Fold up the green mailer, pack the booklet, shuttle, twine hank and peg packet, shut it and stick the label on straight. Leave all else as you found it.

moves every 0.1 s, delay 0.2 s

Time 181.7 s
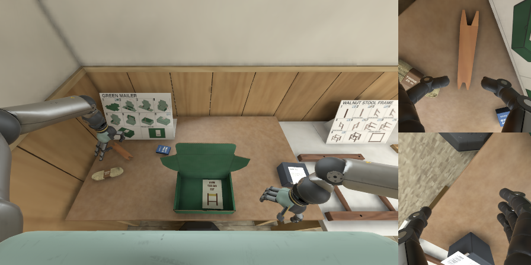C552 R586667281500600499429500570109t500435645i523562646m500562647r477563647e645558256 L381677360500600500558500582047t500535632i523397628m500470630r477397629e384562298 E500552

L501529498
L500524498t500500499m500499500
L500513499
hold
hold
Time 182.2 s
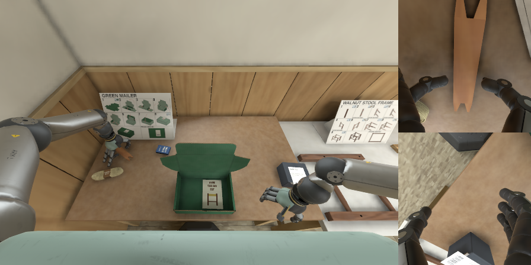C552 R586667281500600499429500570109t500435645i523562646m500562647r477563647e645558255 L382691360501600500558500581048t500534629i523399630m500468631r477399630e390572300 E500552

hold
hold
L500500499
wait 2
L500500498
hold
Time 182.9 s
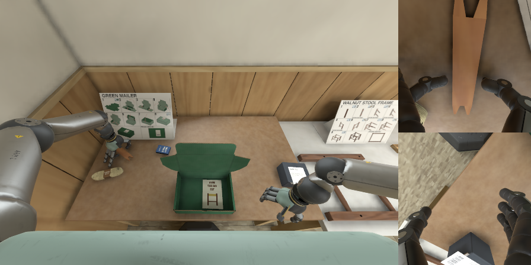C552 R585667281500600499429500570109t500435645i523562646m500562647r477563647e645558256 L382691360500600500558500581048t500534629i523399630m500468631r477399630e390573300 E500552

L500500499
hold
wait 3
L500500499
hold
L500501498
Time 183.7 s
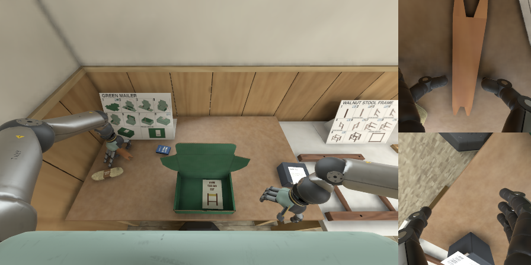C552 R585667281500600499429500570109t500435645i523562646m500562647r477563647e645558256 L382692360500600500558500581048t500534629i523399630m500468631r477399630e391573300 E500552

hold
L500500499
hold
hold
Lt500499500i500499499m500502500
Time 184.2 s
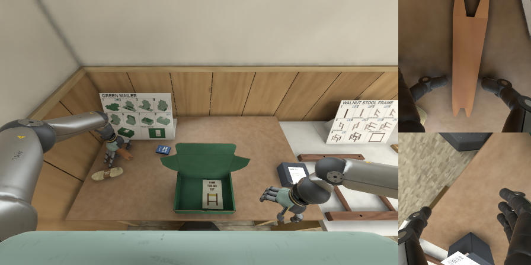C552 R585667281500600499429500570109t500435645i523562646m500562647r477563647e645558256 L382693360500600500558500581048t500534629i523399630m500468631r477399630e391573301 E500552

Lt500496500m500505500
hold
Lm500505500
Lt500495500m500505500
Lt500494500m500505500
Lm500505500
Lt500499500m500502500
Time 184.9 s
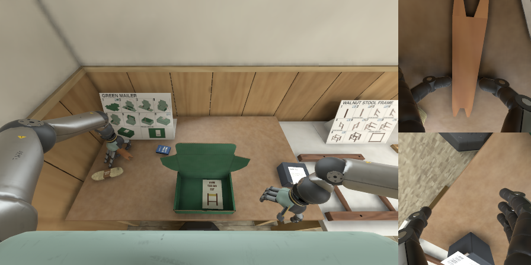C552 R585667281500600499429500570109t500435645i523562646m500562647r477563647e645558256 L382693360500600500558500581036t500529629i523399631m500475631r477399630e391573301 E500552

L500500499t500500499i500499499m500503499r500499499
Lt500499498i500502502m500505497r500503502
Li500505504r500506505
L500500499t500497499i500506505m500506498r500506505
Li500506505m500505499r500506504
Lt500496499i500506505r500505504
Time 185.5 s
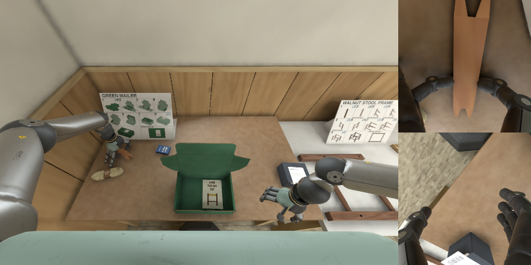C552 R585667281500600499429500570109t500435645i523562646m500562647r477563647e644558256 L382693360500600500558500581032t500528628i523402633m500478630r477402633e391574301 E500552

Lr500505504
Lr500506505
hold
hold
L501500500
hold
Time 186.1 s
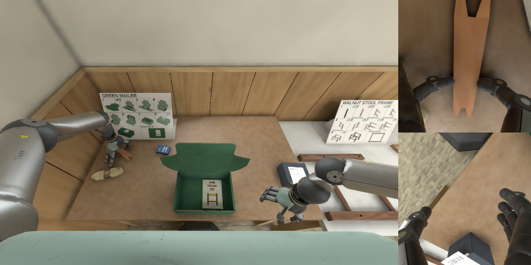C552 R585667281500600499429500570109t500435645i523562646m500562647r477563647e644558256 L382692360499600499558501581031t500527629i523404635m500478630r477404635e392574301 E500552

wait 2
L502493500
L502483500
L500470499502499499500
L499459496501498500500t500496499i500502501m500505499
L499451493500495500500
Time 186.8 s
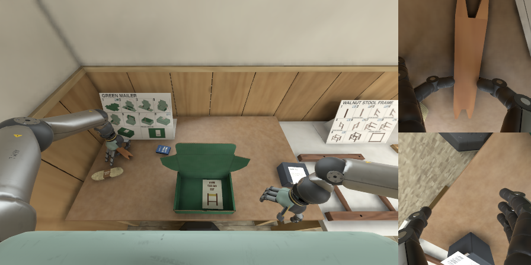C552 R585667281500600499429501570109t500435645i523562646m500562647r477563647e645558255 L383688360500600500558500581030t500527629i523407638m500479630r477409638e387568299 E500552

L500447490500493500500i500502501
L501447486500493500500i500504502
L503447483500493499500
L505448481499492499500i500505503
L506449481499492500500i500505502
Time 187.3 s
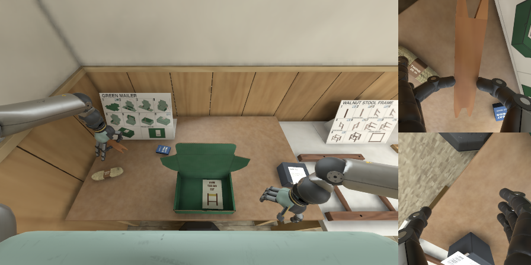C552 R586667281500600499429500570109t500435645i523562646m500562647r477563647e645558256 L383661355500600501550499587030t500526629i523412640m500479630r477409639e374552288 E500552

L508450480499493500500
L511450479500493500500e489477480
L514451477500492500500e493472483
L516452476499492500500e496472485
L518454476499493500500e497477486
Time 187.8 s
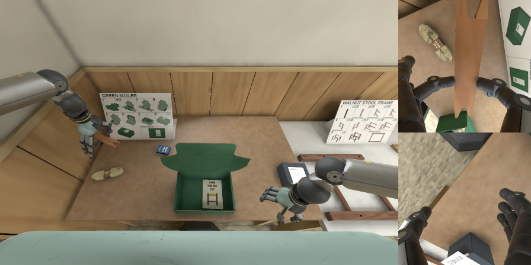C552 R586667281500600499429501570109t500435645i523562646m500562647r477563647e645558256 L387634345500600502537498593030t500526629i523418643m500479630r477409639e367540275 E500552

L520455476499493500500e499477488
L523456475499492499500e501471487
L525457475499492499500e504465487
L526459474499492500500e507464488
L529460474499492500500e509465489
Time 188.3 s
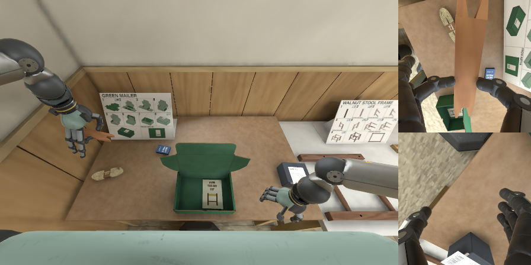C552 R586667281500600499429501570109t500435645i523562646m500562647r477563647e645558256 L398610333500600502523498597030t500526629i523418642m500479630r477409639e366526266 E500552

L531462474499493500500e510468490
L533464474499493500500e511470491
L535466474499492499500e512473493
L537469473499492499500e512475495
L540472473500492499500e514476498
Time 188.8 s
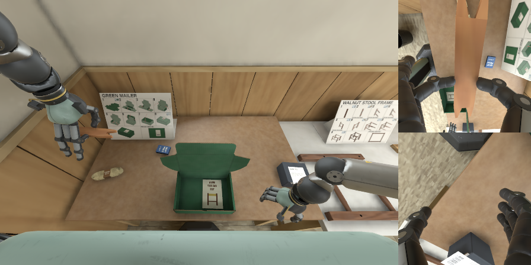C552 R585667281500600499429501570109t500435645i523562646m500562647r477563647e644558256 L414590319499600502509498600030t500526629i523418642m500479630r477409639e370510260 E500552

L543474474499493499500
L544477475499493499500
L546480475499492499500
L547484475499492499500e523477505
L549487476499493499500e525477507
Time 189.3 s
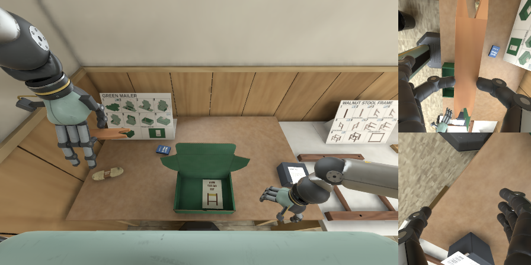C552 R585667282500600499429501570109t500435645i523562646m500562647r477563647e644558256 L436576306499600502495498600030t500526629i523418642m500479630r477409639e378498260 E500552

L550491477499493499500e527479511
L551496477499493499500e528484521
L551501479499493499500e530489529
L552506481499492498500
L551512483499492498500
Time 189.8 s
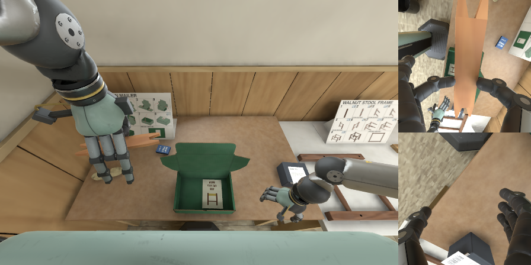C552 R585667282500600499429500570109t500435645i523562646m500562647r477563647e644558257 L462572294498600502481498598030t500526629i523418642m500479630r477409639e393488268 E500552

L551518484499493498500
L549524487499493499500e551494531
L546528490499493499500
L543534493500493498500
L539538495500493498500
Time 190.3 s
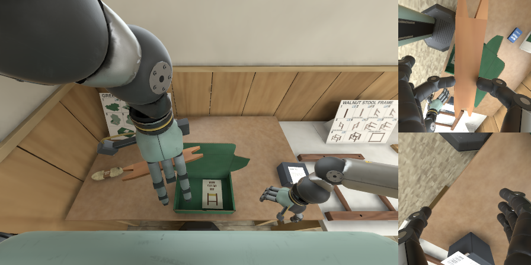C552 R585667281500600499429500570109t500435645i523562646m500562647r477563647e644558256 L488581287497600502467498594030t500526629i523418642m500479630r477409639e419484284 E500552

L534542498499493499500
L530545501499493499500e550521526
L525548504500492498500e545524524
L520550506500492498500e540529523
L515552507500493499500
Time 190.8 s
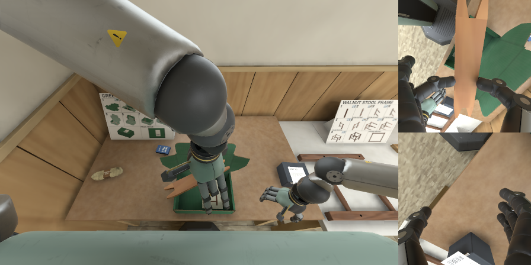C552 R585667281500600499429500570109t500435645i523562646m500562647r477563647e644558256 L506603286498600501454498589029t500526629i523418642m500479630r477409639e445492298 E500552

L511552510500493499500
L508553511500493499500
L505552512500493499500
L501545511500494499500e515532513
L498537510501496500500
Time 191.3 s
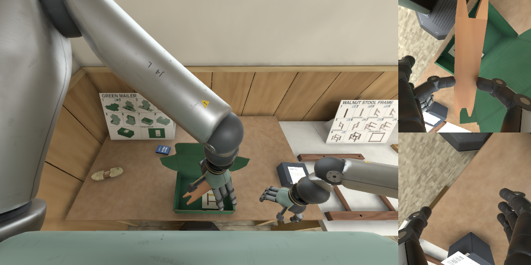C552 R585667281500600499429500570109t500435645i523562646m500562647r477563647e644558256 L512631292498600501442498582029t500526629i523418642m500479630r477409639e459512310 E500552

L497531509501497500500
L496530508500497499500
L496529509500497499500e495532512
L495529509e492539513
L495529509501498500500e490539512
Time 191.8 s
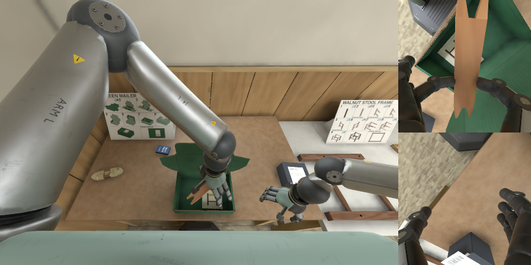C552 R585667281500600499429500570109t500435645i523562646m500562647r477563647e644558256 L512650298498600500436499577029t500526629i523418642m500479630r477409639e462527315 E500552

L495526509501497500500e490538509
L497516505e491525506
Le497509502
hold
hold
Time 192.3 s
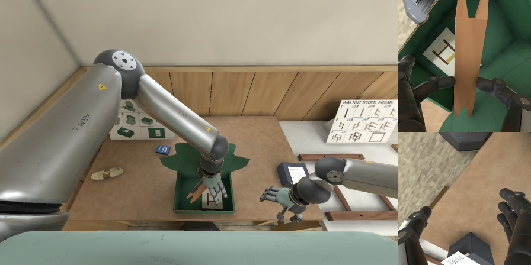C552 R585667281500600499429500570109t500435645i523562646m500562647r477563647e644558256 L510662302498600501433498575029t500526629i523418642m500479630r477409639e458542319 E500552

hold
hold
L498500499
hold
hold
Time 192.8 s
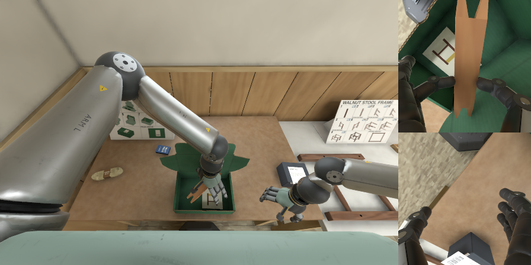C552 R585667281500600499429500570109t500435645i523562646m500562647r477563647e644558256 L510662302498600501434498575029t500526629i523418642m500479630r477409639e458542319 E500552

L499499499
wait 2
L497508496
L496518493
L497523494e499525502
L498525496e495531502
